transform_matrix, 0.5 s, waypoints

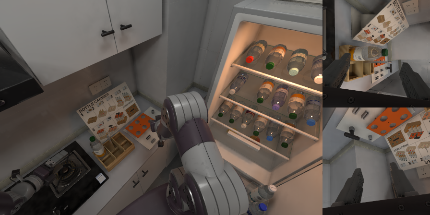R 432 -327 1130, 72 -29 -64, 38 93 1, 52. L 539 169 1079, 60 -67 -43, -6 -57 82, 94. Base. Head -36 46. Camera 8 -47 1766, 56 -41 -72, -59 -81 0
right matrix: -0.584 0.379 0.718 0.432 0.249 0.925 -0.285 -0.327 -0.772 0.012 -0.635 1.130; gripper: 0.052
left matrix: 0.794 -0.056 0.605 0.539 0.470 -0.575 -0.670 0.169 0.385 0.817 -0.430 1.079; gripper: 0.094
base: 0.000 0.000 0.000
head: -0.629 0.803

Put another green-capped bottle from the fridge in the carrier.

right matrix: -0.336 0.720 0.607 0.326 0.343 0.694 -0.634 -0.499 -0.877 -0.005 -0.480 1.171
left matrix: 0.794 -0.055 0.606 0.539 0.470 -0.576 -0.669 0.169 0.386 0.816 -0.431 1.079
head: -0.627 0.803
